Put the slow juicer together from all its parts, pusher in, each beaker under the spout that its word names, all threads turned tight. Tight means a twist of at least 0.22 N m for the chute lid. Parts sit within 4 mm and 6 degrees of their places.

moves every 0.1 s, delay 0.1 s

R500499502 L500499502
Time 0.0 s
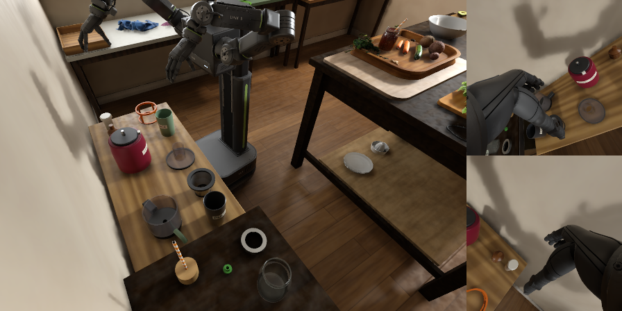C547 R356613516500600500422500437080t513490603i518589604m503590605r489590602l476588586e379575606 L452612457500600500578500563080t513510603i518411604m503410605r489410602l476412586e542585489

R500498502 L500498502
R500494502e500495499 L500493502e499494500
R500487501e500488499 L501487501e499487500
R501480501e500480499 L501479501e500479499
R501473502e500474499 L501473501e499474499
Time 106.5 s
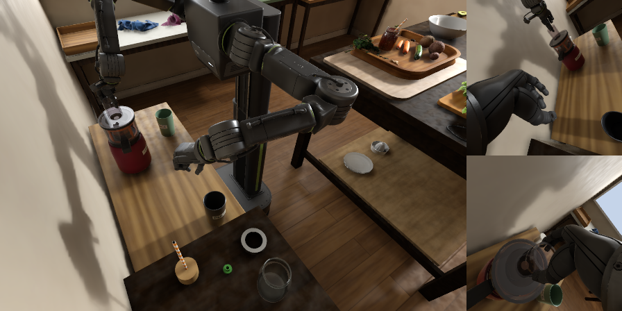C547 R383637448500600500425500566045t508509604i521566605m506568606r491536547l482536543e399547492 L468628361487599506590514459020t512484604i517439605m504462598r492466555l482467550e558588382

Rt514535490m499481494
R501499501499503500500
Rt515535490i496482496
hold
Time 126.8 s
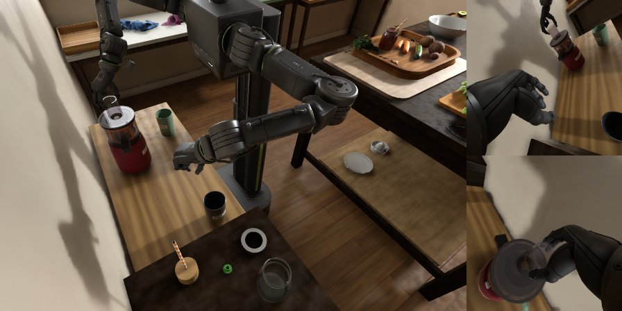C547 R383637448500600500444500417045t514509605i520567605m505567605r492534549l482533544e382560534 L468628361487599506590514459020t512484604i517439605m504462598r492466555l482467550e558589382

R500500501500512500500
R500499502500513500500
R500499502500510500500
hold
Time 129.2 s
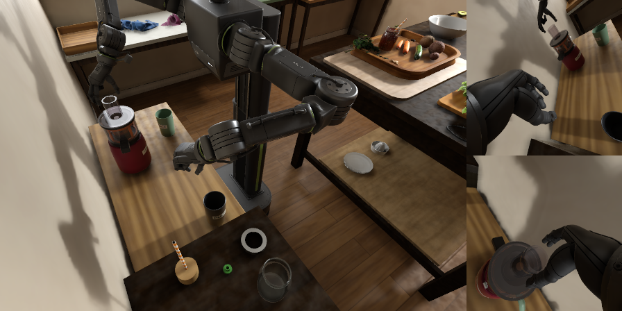C547 R381628451500600500442500418072t512497605i520581606m506582606r492534555l482533549e384555540 L468628361487599506590514459020t512484604i517439605m504462598r492466555l482467550e558588382

R459478550499497500500e509515565
R454487557500501500500e511523566
R453496560500503500500
R454510558501504500500
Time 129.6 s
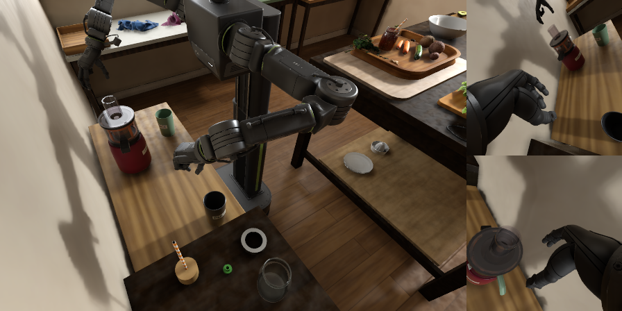C547 R368623467500600499444499417072t512497605i520581606m506582606r491534556l482533550e388561560 L468628362487599506590514459020t512484604i517439605m504462598r492466555l482467550e558589382

R456523555500504500500e512535542
R461539549e510533532
R466551544500503500500e508534525
R470559539501503500500e505531516
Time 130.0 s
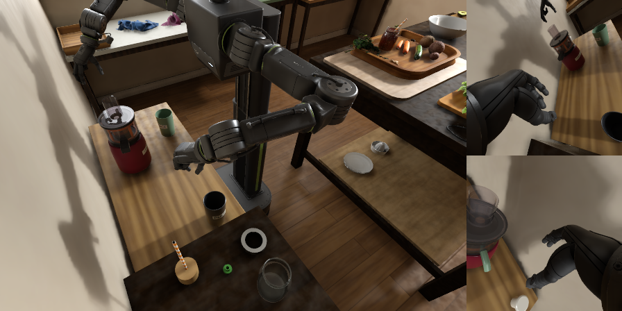C547 R355633483500600499441500419072t512497605i520581606m506582606r491534556l482533550e391571572 L468628362487599506590514459020t512484604i517439605m504462598r492466555l482467550e558589382

R473563535
R474565533501502501500
R475565532500502501500
R475565533500503501500
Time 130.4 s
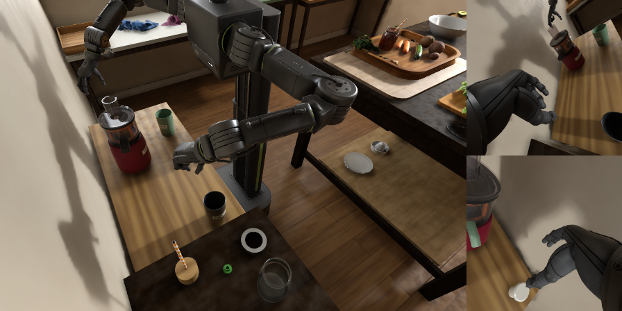C547 R346653494500600500439500421072t512497605i520581606m506582606r491534556l482533550e392580574 L468628362487599506590514459020t512484604i517439605m504462598r492466555l482467550e558589382

R475565532
R475564532500502501500
R477561529500502501500e495529488
R482553523
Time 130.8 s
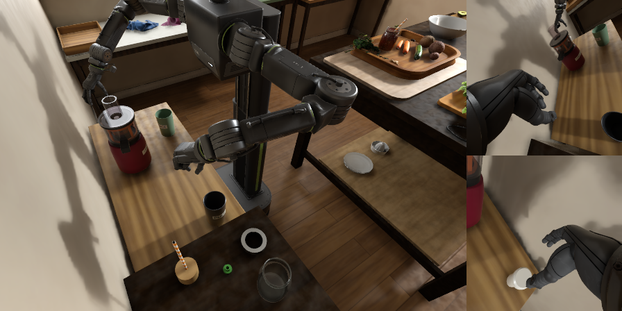C547 R339673504500600500437500422072t512497605i520581606m506582606r491534556l482533550e390587571 L468628362487599506590514459020t512484604i517439605m504462598r492466555l482467550e558589382

R489543515
R494527508
hold
hold
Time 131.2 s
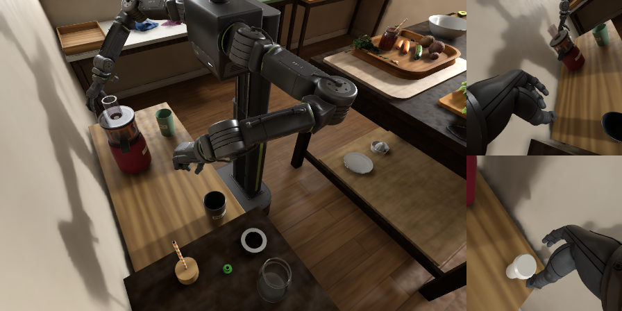C547 R336685508500600500437500423072t512497605i520581606m506582606r491534556l482533550e389593568 L468628362487599506590514459020t512484604i517439605m504462598r492466555l482467550e558589382

hold
hold
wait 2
R502500500
R502500499
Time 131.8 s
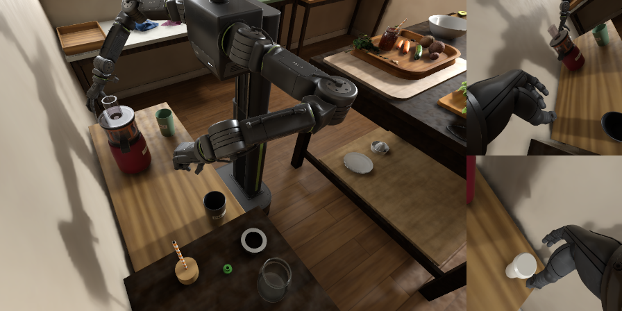C547 R335685508500600500437500423072t512497605i520581606m506582606r491534556l482533550e389593568 L468628362487599506590514459020t512484604i517439605m504462598r492466555l482467550e558589382

hold
hold
hold
hold
R501508501
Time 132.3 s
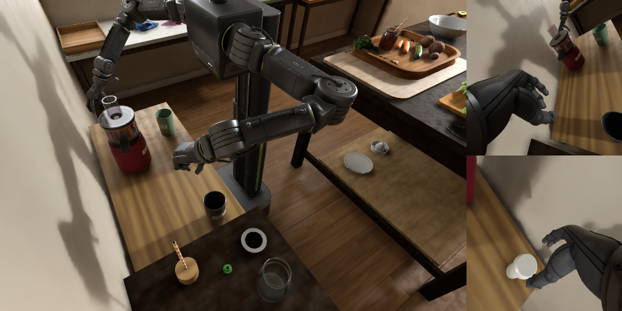C547 R336685507500600500437500423072t512497605i520581606m506582606r491534556l482533550e389594568 L468628362487599506590514459020t512484604i517439605m504462598r492466555l482467550e558589382

R501518501e500514494
R501528501500501499500
R500532501
R500531501
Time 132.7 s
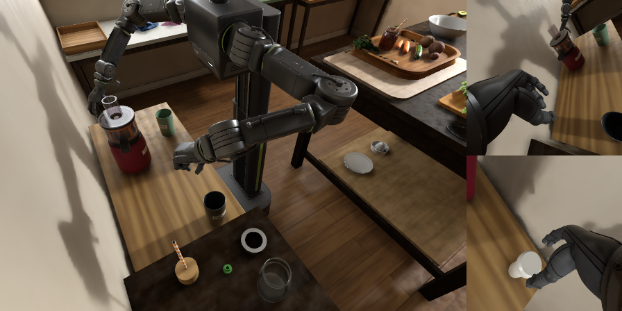C547 R336692507501600500436500423072t512497605i520581606m506582606r491534556l482533550e388598565 L468628362487599506590514459020t512484604i517439605m504462598r492466555l482467550e558588382

R500527501
R500518501
hold
hold
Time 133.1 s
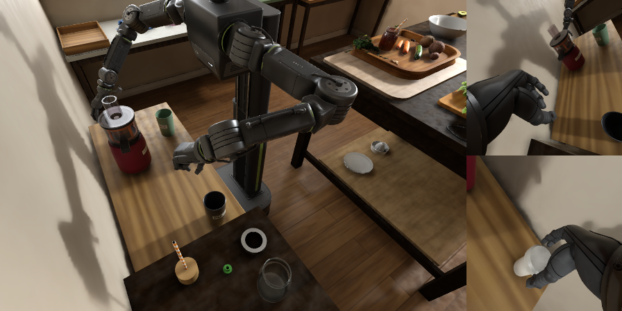C547 R336699507501600500436500423072t512497605i520581606m506582606r491534556l482533550e389604563 L468628362487599506590514459020t512484604i517439605m504462598r492466555l482467550e558588382

R501500501
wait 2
Rt501505500i500497500m500496500
hold
Ri500497500m500496500
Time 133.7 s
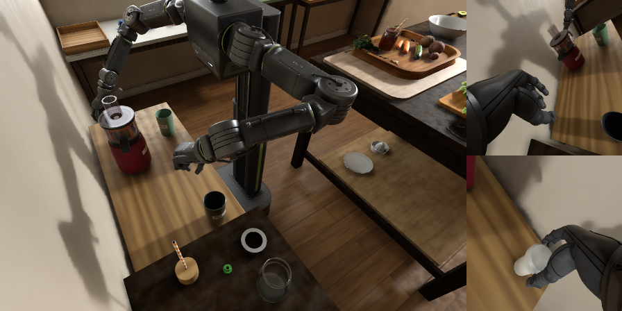C547 R336699508500600500436500423066t513501605i520579606m506579606r491534556l482533550e389604563 L468628362487599506590514459020t512484604i517439605m504462598r492466555l482467550e558588382

Rt500504500i500497500m500496500
Rt500505500m500495500
Ri500497500
Rt500504500i500497500m500495500
Rt500504500m500495500
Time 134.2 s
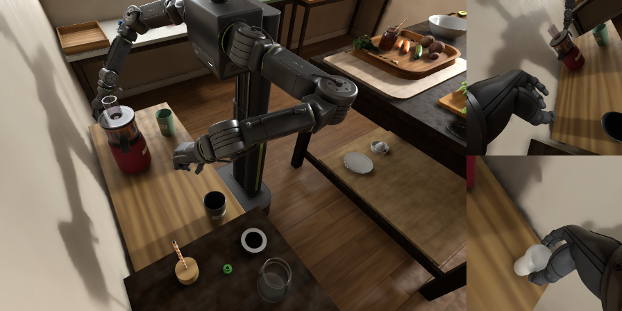C547 R336699508501600500436500423056t513506605i520575606m506574606r491534556l482533550e389604563 L468628362487599506590514459020t512484604i517439605m504462598r492466555l482467550e558588382

Rt500504500i500497500m500495500
Rt500499500i500497500m500500499
Ri500497500
Ri500497500
Ri500496500
Ri500501500
